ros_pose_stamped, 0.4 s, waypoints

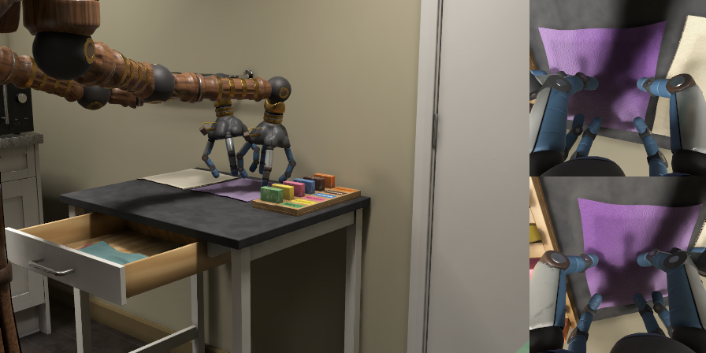R 886 -104 878, 0 21 -98, 71 69 15, 100, tips 0 -60 179, 60 0 179, 0 59 179, -60 0 179. L 886 26 879, 0 -21 -98, -71 69 -15, 99, tips 0 59 179, 60 0 179, 0 -60 179, -59 0 179. Base. Camera -778 -1557 1327, 74 64 -20, 66 -75 0
right_pose: {position: {x: 0.8862, y: -0.1039, z: 0.8777}, orientation: {x: -0.382, y: -0.918, z: -0.097, w: 0.042}}
right_gripper: {position: 0.0998}
right_thumb: {thumb_x: 0.0000, thumb_y: -0.0599, thumb_z: 0.1791}
right_index: {index_x: 0.0595, index_y: -0.0001, index_z: 0.1792}
right_middle: {middle_x: -0.0001, middle_y: 0.0594, middle_z: 0.1791}
right_ring: {ring_x: -0.0596, ring_y: -0.0001, ring_z: 0.1791}
left_pose: {position: {x: 0.8859, y: 0.0259, z: 0.8787}, orientation: {x: 0.384, y: -0.918, z: 0.096, w: 0.040}}
left_gripper: {position: 0.0995}
left_thumb: {thumb_x: 0.0000, thumb_y: 0.0594, thumb_z: 0.1787}
left_index: {index_x: 0.0598, index_y: -0.0001, index_z: 0.1790}
left_middle: {middle_x: 0.0001, middle_y: -0.0597, middle_z: 0.1786}
left_ring: {ring_x: -0.0593, ring_y: 0.0003, ring_z: 0.1790}
base: {forward: 0.0000, left: 0.0000, turn_left: 0.000}

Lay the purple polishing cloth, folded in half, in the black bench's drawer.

right_pose: {position: {x: 0.8859, y: -0.1034, z: 0.8518}, orientation: {x: -0.382, y: -0.918, z: -0.097, w: 0.041}}
right_thumb: {thumb_x: 0.0000, thumb_y: -0.0596, thumb_z: 0.1791}
right_index: {index_x: 0.0594, index_y: -0.0001, index_z: 0.1791}
right_middle: {middle_x: -0.0001, middle_y: 0.0593, middle_z: 0.1791}
right_ring: {ring_x: -0.0595, ring_y: -0.0001, ring_z: 0.1790}
left_pose: {position: {x: 0.8860, y: 0.0265, z: 0.8509}, orientation: {x: 0.384, y: -0.917, z: 0.096, w: 0.041}}
left_gripper: {position: 0.0996}
left_thumb: {thumb_x: 0.0000, thumb_y: 0.0595, thumb_z: 0.1787}
left_index: {index_x: 0.0597, index_y: -0.0001, index_z: 0.1789}
left_middle: {middle_x: 0.0001, middle_y: -0.0595, middle_z: 0.1786}
left_ring: {ring_x: -0.0594, ring_y: 0.0003, ring_z: 0.1789}
base: {forward: 0.0001, left: 0.0000, turn_left: 0.000}
